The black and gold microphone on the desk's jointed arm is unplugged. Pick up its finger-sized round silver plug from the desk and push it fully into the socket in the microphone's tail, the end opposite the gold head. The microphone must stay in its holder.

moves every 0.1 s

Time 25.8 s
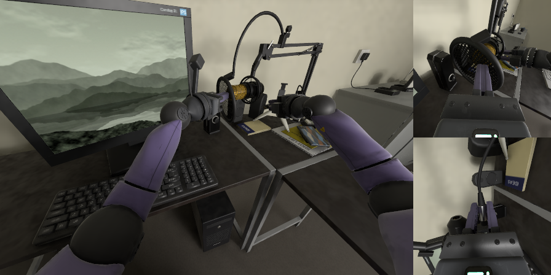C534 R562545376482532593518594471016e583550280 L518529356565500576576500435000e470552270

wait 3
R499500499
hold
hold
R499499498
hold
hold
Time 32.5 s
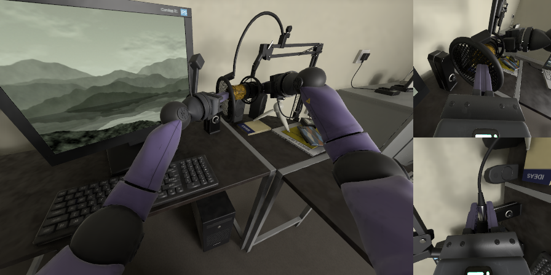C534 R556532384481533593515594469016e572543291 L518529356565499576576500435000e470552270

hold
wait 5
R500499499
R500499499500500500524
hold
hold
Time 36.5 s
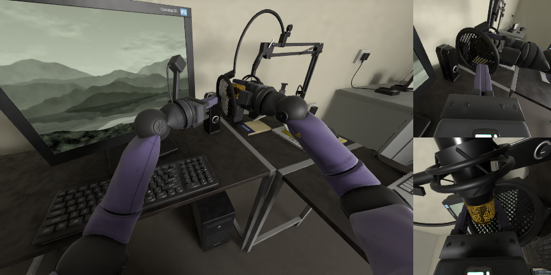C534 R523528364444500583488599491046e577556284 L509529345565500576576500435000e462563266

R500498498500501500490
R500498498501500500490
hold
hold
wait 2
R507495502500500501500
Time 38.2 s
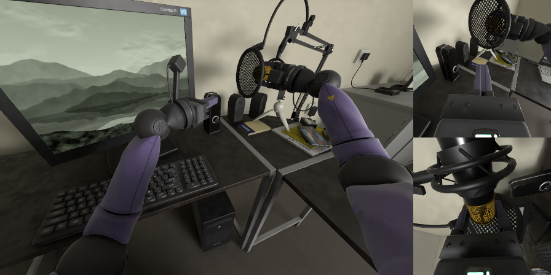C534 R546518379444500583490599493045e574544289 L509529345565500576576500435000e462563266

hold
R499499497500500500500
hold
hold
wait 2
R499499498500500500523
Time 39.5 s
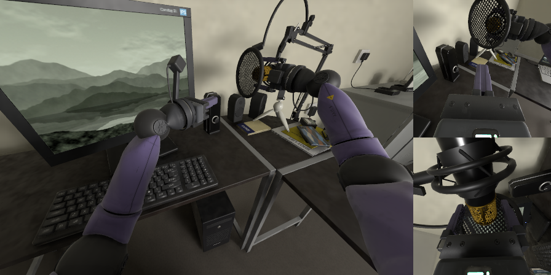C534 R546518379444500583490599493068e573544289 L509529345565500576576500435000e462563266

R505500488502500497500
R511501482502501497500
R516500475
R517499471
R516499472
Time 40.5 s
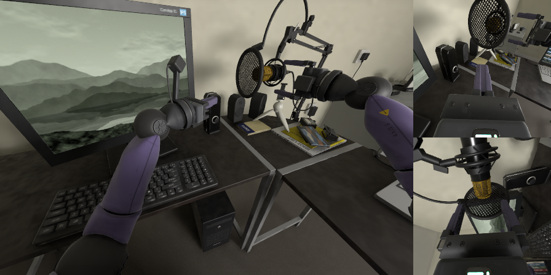C534 R557518362444500583493600495068e590546274 L509529345565500576576500435000e462563266

hold
hold
L499499498500500500540
L499499498500500500540
L499499498500500500540
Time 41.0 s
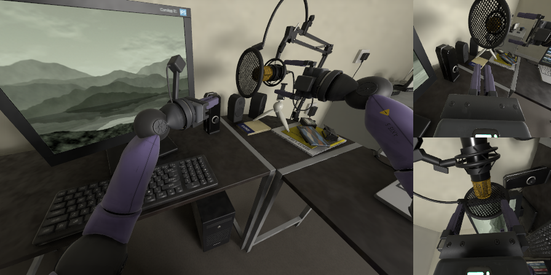C534 R557518362444500583493600495068e590546274 L509529345565500576576500435013e462563266

L500499498500500500540
L500499497500500500540
L500499497500500500533
L499499498
hold
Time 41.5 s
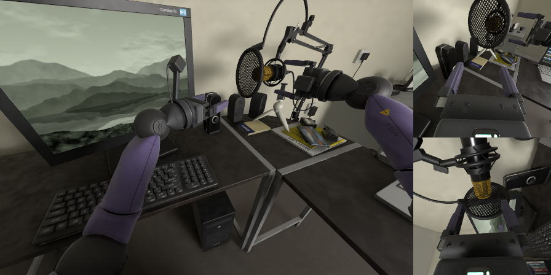C534 R557518362444500583493600495068e590546274 L509529345565500576576500435068e462563266

hold
hold
hold
hold
hold
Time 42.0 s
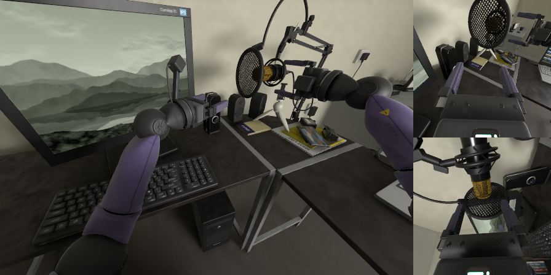C534 R557518362444500583493600495068e590546274 L509529345565500576576500435068e462563266

hold
hold
hold
hold
hold
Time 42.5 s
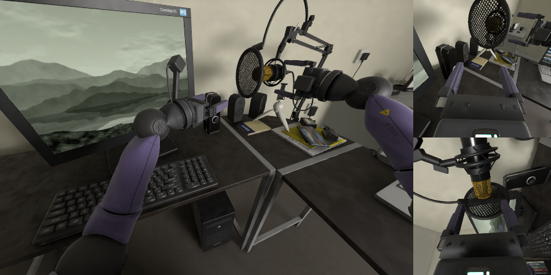C534 R557518362444500583493600495068e590546274 L509529345565500576576500435068e462563266

done
